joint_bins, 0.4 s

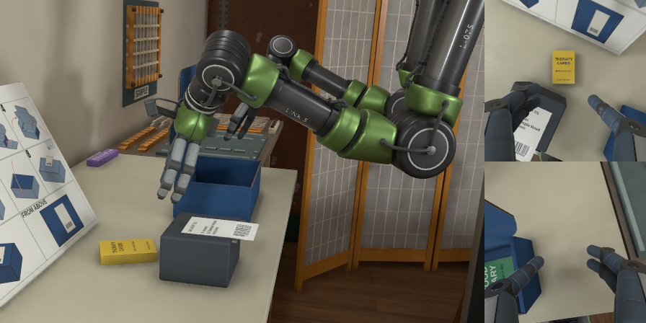R joints 12 -2 116 45 -92 88, 527 -223 920, 41 1 -91, -13 -99 -7, 65, tips 0 -41 145, 12 41 147, -12 40 147. L joints 16 7 110 39 -94 96, 561 292 926, 30 11 -95, 33 -95 -1, 71, tips 0 43 146, 12 -45 147, -12 -45 147. Torso joints 649. Base. Camera 324 1221 1209, 12 -96 -24, -99 -14 6

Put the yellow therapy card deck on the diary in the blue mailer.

128 128 129 128 128 128 132 128 128 128 128 128 128 128 128 128 130 135 88 128 166 110 155 128 142 130 128 118 129 128 118 129 128 128 128 128
